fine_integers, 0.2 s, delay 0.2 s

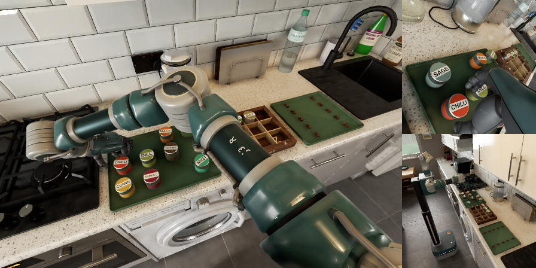R 547 116 1000, 0 0 -100, 52 -85 0, 66, tips 15 7 125, 24 87 126, 6 88 126, -10 40 66, -22 39 59. Base. Head -20 49. Camera 128 -27 1507, 62 -23 -75, -34 -94 0
54670,11556,100005,30241,8470,-5,6565,1489,669,12475,2421,8699,12576,633,8768,12563,-969,4031,6613,-2151,3907,5924,0,0,0,-3503,8485

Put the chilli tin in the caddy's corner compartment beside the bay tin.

54724,11323,99972,30244,8472,9,6585,1492,638,12474,2418,8719,12575,630,8788,12565,-976,4029,6528,-2145,3916,5897,2,-1,0,-3500,8484
